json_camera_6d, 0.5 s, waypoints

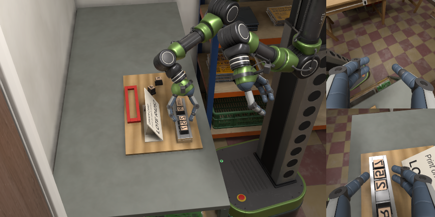R 77 35 1492, 0 100 9, -100 1 -5, 49, tips 0 -33 146, 12 33 147, -12 32 147. L 317 -13 1183, 59 72 35, -42 65 -63, 50, tips 0 34 145, 12 -33 147, -12 -32 147. Base. Camera 1116, -2 -74 -68
{"right": {"position": [0.077, 0.035, 1.492], "rotation": [0.051, 0.091, -0.995, -0.999, 0.007, -0.051], "gripper": 0.049, "thumb": [0.000, -0.033, 0.146], "index": [0.012, 0.033, 0.147], "middle": [-0.012, 0.032, 0.147]}, "left": {"position": [0.317, -0.013, 1.183], "rotation": [0.684, -0.225, -0.693, -0.422, 0.654, -0.628], "gripper": 0.050, "thumb": [0.000, 0.034, 0.145], "index": [0.012, -0.033, 0.147], "middle": [-0.012, -0.032, 0.147]}, "base": [0.000, 0.000, 0.000]}

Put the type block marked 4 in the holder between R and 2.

{"right": {"position": [0.002, -0.071, 1.591], "rotation": [-0.421, -0.046, -0.906, -0.835, -0.371, 0.407], "gripper": 0.050, "thumb": [0.000, -0.034, 0.146], "index": [0.012, 0.033, 0.147], "middle": [-0.012, 0.033, 0.147]}, "left": {"position": [0.317, -0.014, 1.184], "rotation": [0.685, -0.226, -0.693, -0.422, 0.653, -0.629], "gripper": 0.050, "thumb": [0.000, 0.034, 0.146], "index": [0.012, -0.033, 0.147], "middle": [-0.012, -0.033, 0.147]}, "base": [0.000, 0.000, 0.000]}
